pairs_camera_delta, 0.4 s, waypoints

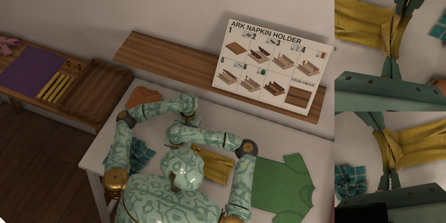R 53 181 1814, 8 46 88, 92 31 -24, 7. L 98 98 1879, 5 65 76, -92 -27 29, 2. Base. Camera 1648, 1 -62 -78

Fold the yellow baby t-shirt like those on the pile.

R: position x=+61 y=+11 z=-31 rotation rx=+4.6 ry=-4.8 rz=+1.7 | L: position x=+61 y=+13 z=-31 rotation rx=+4.5 ry=-2.8 rz=+2.2 grip=-1 | base forward=+0 left=+0 turn_left=+0.0
